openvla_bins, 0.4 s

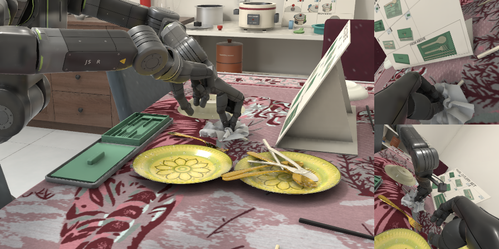R 16 -42 1093, 23 80 55, 59 -56 58, 19, tips 15 30 125, 24 64 126, 6 64 125, -10 40 66, -22 39 60. L 111 5 1318, 1 95 32, -95 11 -30, 0, tips 15 -41 125, 24 -50 126, 3 -46 125, -10 -43 56, -22 -42 51. Base. Camera 1197, -1 -95 -32

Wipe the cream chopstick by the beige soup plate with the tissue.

128 128 128 128 128 128 51 128 128 128 128 128 128 128 128 128 128 128 128 128 128 128 117 123 145 128 128 128 0 128 128 128 128 128 128 128 128 128 128 128 128 128 128 128 128 128 128
